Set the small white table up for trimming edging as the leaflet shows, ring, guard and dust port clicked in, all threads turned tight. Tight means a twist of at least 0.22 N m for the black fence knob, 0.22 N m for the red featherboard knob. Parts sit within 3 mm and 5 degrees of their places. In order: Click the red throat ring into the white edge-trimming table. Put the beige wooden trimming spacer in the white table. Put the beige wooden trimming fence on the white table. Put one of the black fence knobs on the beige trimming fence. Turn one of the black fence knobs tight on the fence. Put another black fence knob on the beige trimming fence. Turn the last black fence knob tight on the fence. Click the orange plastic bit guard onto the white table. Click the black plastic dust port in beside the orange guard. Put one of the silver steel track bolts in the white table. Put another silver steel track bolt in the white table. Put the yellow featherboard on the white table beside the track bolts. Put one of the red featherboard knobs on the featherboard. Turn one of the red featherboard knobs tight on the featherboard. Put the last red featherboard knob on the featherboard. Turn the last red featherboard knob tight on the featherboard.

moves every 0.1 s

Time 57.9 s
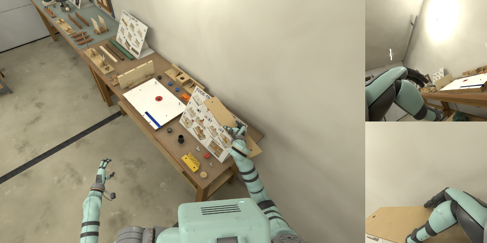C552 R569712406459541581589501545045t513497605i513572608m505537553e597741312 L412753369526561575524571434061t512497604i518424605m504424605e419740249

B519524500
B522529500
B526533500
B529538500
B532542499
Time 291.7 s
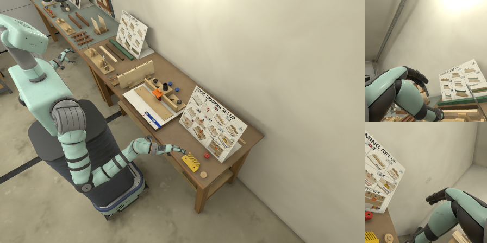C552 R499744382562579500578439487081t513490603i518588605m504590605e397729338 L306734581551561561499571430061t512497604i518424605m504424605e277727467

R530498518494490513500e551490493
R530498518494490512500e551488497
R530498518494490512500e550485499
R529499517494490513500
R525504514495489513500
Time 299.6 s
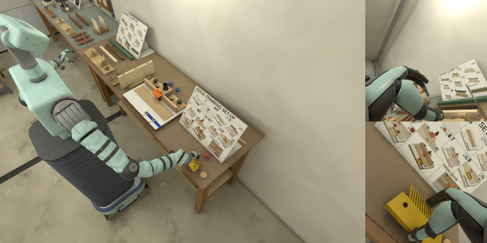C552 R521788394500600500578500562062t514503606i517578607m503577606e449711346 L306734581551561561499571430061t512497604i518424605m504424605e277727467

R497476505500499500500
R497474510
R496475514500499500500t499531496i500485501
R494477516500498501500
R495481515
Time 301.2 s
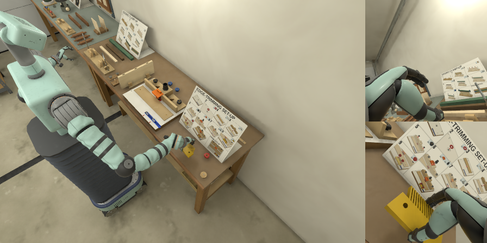C552 R511773412499600500577501564062t512503605i517578607m503577606e444705348 L300733590551561561499571430061t512497604i518424605m504424605e271727475

B502548500
B502555500
B502560499
B502563499
B502566499
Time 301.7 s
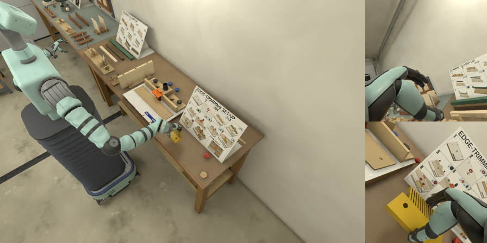C552 R491773437499600500577501564062t512503605i517578607m503577606e425705372 L280734615551561561499571430061t512497604i518424605m504424605e252727498

B502568499
B503568499
B503567499
B502564499
B502559499
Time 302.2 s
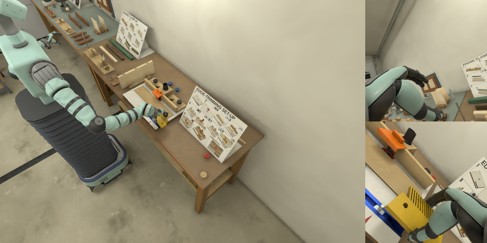C552 R469773466500600499577501564062t512503605i517578607m503577606e403705401 L258734645551561560499571429061t512497604i518424605m504424605e230727528

B502554499
B501548499
B501541499
B501532500
B501523500
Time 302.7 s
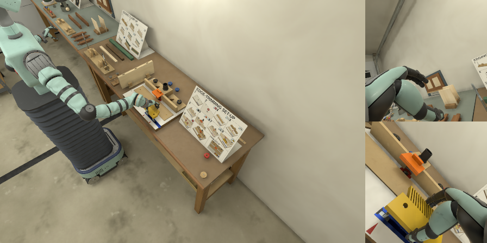C552 R455772483500600499577501563062t512503605i517578607m503577606e387705421 L245734662552561560499571429061t512497604i518424605m504424605e215727548

B500514500
hold
hold
R500500495 B500500500
R498500495
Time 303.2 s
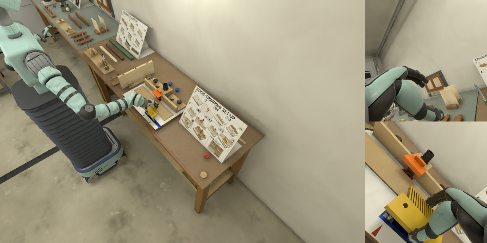C552 R453773484499600500577501563062t512503605i517578607m503577606e385705423 L243733664551561560498571430061t512497604i518424605m504424605e212727550

R497499496
R496498497500499500500
R498498498
hold
hold
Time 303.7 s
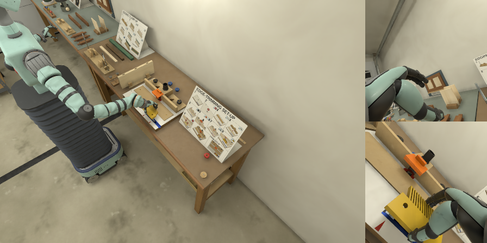C552 R452773483499600500577500564062t512503605i517578607m503577606e384704422 L243734665551561560499571429061t512497604i518424605m504424605e212727551

hold
R499503501
R498508502499500499500
R499511502499499499500
R499511501
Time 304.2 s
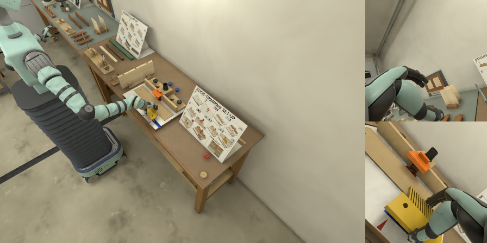C552 R452778483500600499576501565062t512503605i517578607m503577606e384706423 L243734665551561560499571429061t512497604i518424605m504424605e212727551

R499510501499499500500
R500508500
R500505500
R499502500
R499500500
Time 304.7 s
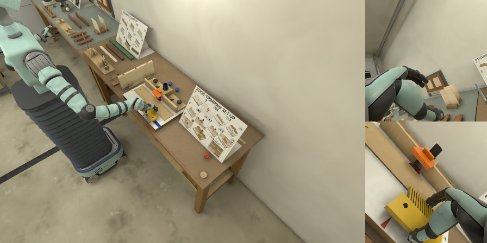C552 R452781483500600498576501565062t512503605i517578607m503577606e384708425 L243734664551561560498571430061t512497604i518424605m504424605e212727551

hold
R500499500
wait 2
R500500500
R500502500
R500504501
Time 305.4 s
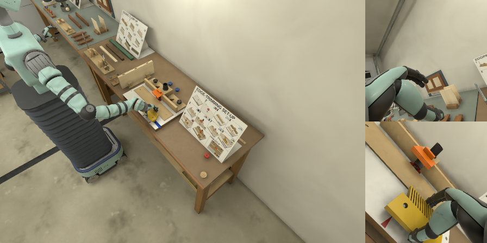C552 R452782483500600498576501565062t512503605i517578607m503577606e384709426 L243734664551561560499571430061t512497604i518424605m504424605e212727551

R500505501
R500504500
R499502500
hold
R500500500
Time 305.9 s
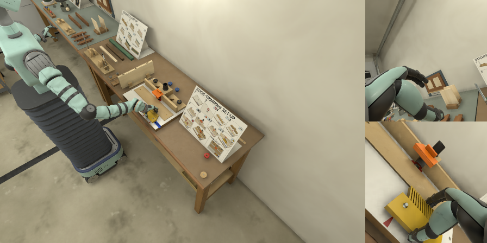C552 R452785483500600498576501565062t512503605i517578607m503577606e383710427 L243734665551561560499571430061t512497604i518424605m504424605e212727551

hold
hold
Rt500523499i500488501m501488499
Rt500508501i500496501m500496500
Rt500499500i500501500m500501500
Rt500499500
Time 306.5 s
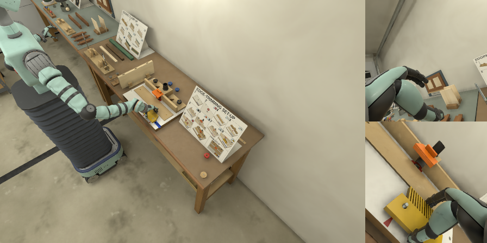C552 R452785483500600499576501565064t512501605i517578607m503577606e383710427 L243734664551561560499571430061t512497604i518424605m504424605e212727551

Rt500499500i500502499m500502500
Rm500502500
Ri500502499
Ri500503499m500502500
Ri500504499
Rt500501501m500503500
R500499500i500504499
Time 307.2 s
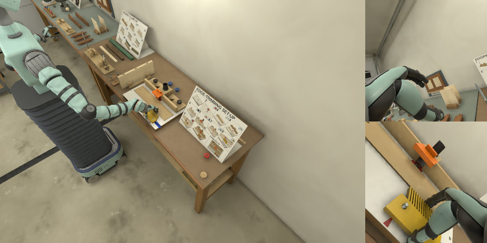C552 R452785483500600498576501565068t512499605i517579607m503579606e383710427 L243734664551561560499571430061t512497604i518424605m504424605e212727551

R500497500i500504499
R500494500i500504499
R500487501i500502500
R500480501i500499500m500499500
R500475500t500497499i501500500m500503500
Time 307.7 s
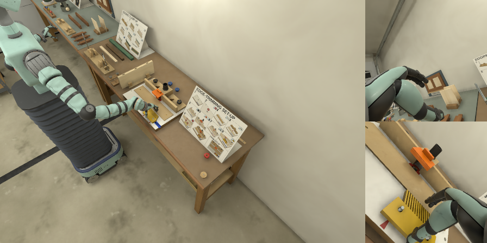C552 R452780483500600498576501565070t512499606i517581606m503581606e384708425 L243734665551561560499571430061t512497604i518424605m504424605e212727551

R499475500t500496499
R499483500i501502499
Rt501497499i500502499
hold
hold
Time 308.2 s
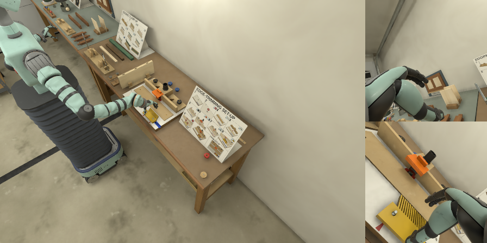C552 R452773483500600498576501565076t513495605i518583606m503584606e384704422 L243734664551561560499571430061t512497604i518424605m504424605e212727551

Rt500499500i500501500
Rt500499500i500502500
Rt500498500i501503500m501502500
Rt500497499i502503499m502504500
Rt500496499i502503499m502505500
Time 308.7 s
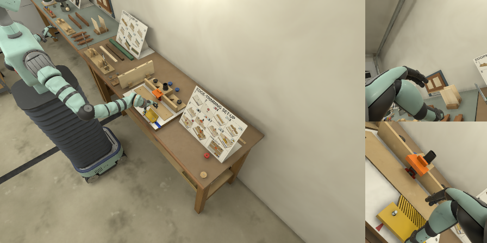C552 R452773483500600498576501565081t513492604i519586605m504586606e384704422 L243734664551561560499571430061t512497604i518424605m504424605e212727551

hold
hold
hold
hold
R500491500500503497500t500502501i500497501m500497500
R499482500501506494500t500508501i500491500m500492499
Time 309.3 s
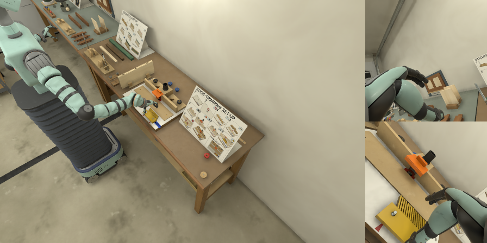C552 R452773483501600498576501565081t513490603i520588605m505589606e384704421 L243734664551561560499571430061t512497604i518424605m504424605e212727551

R498475499501508492500t500512501i500488500m500489499
R497470499501510490500t500512501i500490500m500489500
R494470497502512488500i500497499
R490473493503512487500t500505499i500496500m500495500
R486478488503511486500t500503498m500495500
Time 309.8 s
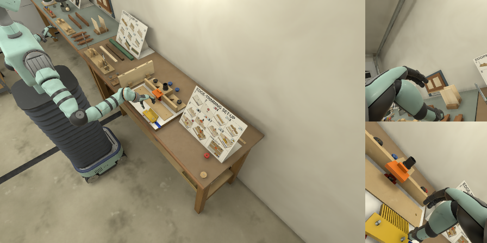C552 R450757482521598500586482548058t513504605i520574605m505575605e374708414 L243734665551561560499571430061t512497604i518424605m504424605e212727551

R482483484504511486500t500499500i500496500
R478487480505511485500t501516499i500489499m500488498
R476490479505510485500t500502500i500499500m500499500
R475491479505510485500t501515498i500494500m500494499
R476492479505511485500t500494500i500505501m500505501
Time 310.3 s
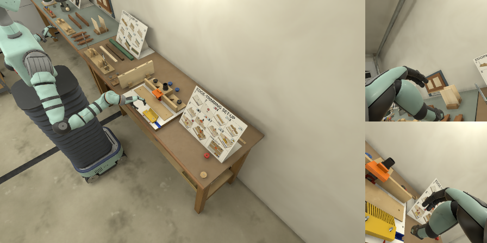C552 R439750471547588501585455528042t513513605i520567605m505568605e348719410 L243734664551561560499571430061t512497604i518424605m504424605e212727551

R476492479505511485500i500504500
R476492479504510485500
R478492481504510486500e445512518
R480494483504509487500e451510522
R484496486503507489500e459507522
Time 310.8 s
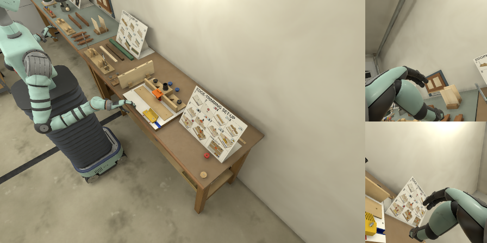C552 R428745461567575498574434510051t513507605i520571605m505571605e319726418 L243734664551561560499571430061t512497604i518424605m504424605e212727551

R488497490502505492500
R495498495501503496500
R500500499
hold
hold
